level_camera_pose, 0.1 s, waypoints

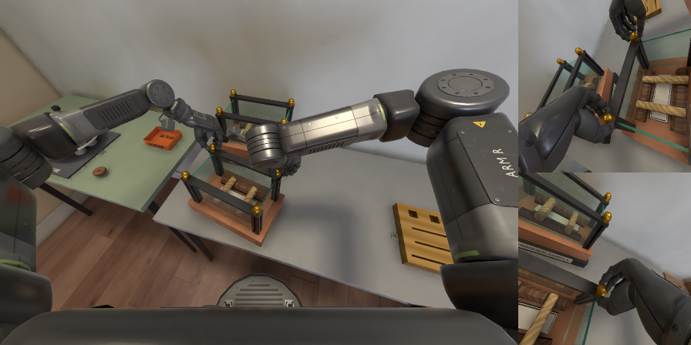R 57 440 349, -1 100 0, 58 0 81, 16, tips 14 31 124, 22 64 125, 4 61 126, -13 57 121, -27 58 109. L -164 440 465, 0 100 0, -95 0 -30, 17, tips 17 -30 124, 22 -64 126, 4 -62 125, -13 -57 121, -28 -59 109. Base. Head 0 51. Camera 654, 0 79 62, 100 0 0
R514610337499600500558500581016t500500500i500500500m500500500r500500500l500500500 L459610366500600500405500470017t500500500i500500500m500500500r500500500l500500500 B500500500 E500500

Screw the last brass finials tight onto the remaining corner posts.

R514610337499600499594501533002t506522493i499487496m501493497 L459610366500600499401500514002t499481494i499513496m501506498 E501500
